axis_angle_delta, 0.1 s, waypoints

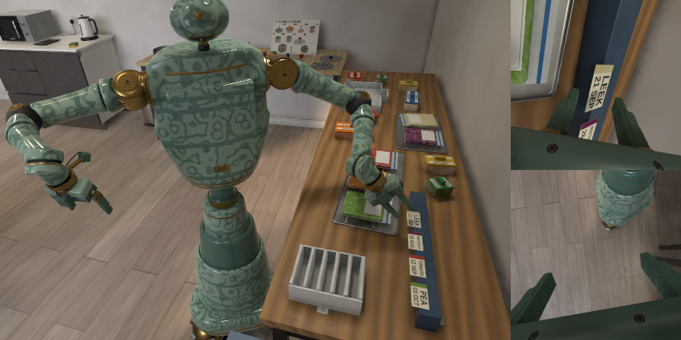R 294 -397 1094, -31 15 -94, 42 91 0, 110. L 405 540 951, 36 61 -71, 35 61 71, 44. Base. Camera 1148 -70 1702, -82 15 -55, 22 97 -6

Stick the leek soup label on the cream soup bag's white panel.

right position: 0.1 0.0 0.0; rotation: 0.35 -0.78 0.52 0.4
left position: 1.0 1.6 -2.0; rotation: -0.01 -1.00 -0.01 0.1
base: 0.0 0.0 0.0
